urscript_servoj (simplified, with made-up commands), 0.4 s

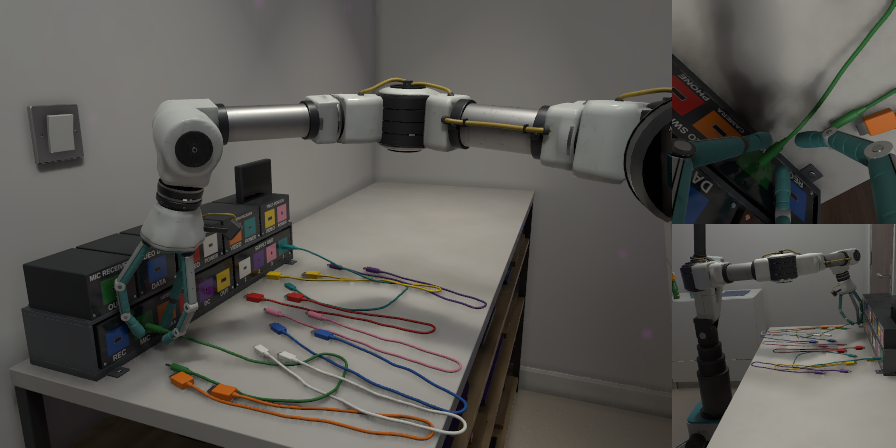R joints 102 22 -94 71 -98 79 126, 724 -33 44, 28 0 -96, -23 97 -7, 30, tips 0 -20 200, 17 9 200, -22 11 201. Torso joints 246. Base. Camera 199 548 393, 37 -89 -25, -93 -38 -1
servoj([1.7842, 0.3866, -1.6321, 1.2338, -1.7093, 1.3829, 2.1930])
rq_move(212)
set_thumb([0.000, -0.020, 0.200])
set_index([0.017, 0.009, 0.200])
set_middle([-0.022, 0.011, 0.201])
set_torso([0.246])
set_base([0.000, 0.000, 0.0000])

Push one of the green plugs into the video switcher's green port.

servoj([1.7842, 0.3868, -1.6317, 1.2298, -1.7075, 1.3849, 2.1911])
rq_move(239)
set_thumb([0.000, -0.012, 0.200])
set_index([0.008, 0.004, 0.200])
set_middle([-0.011, 0.006, 0.200])
set_base([0.000, 0.000, -0.0001])
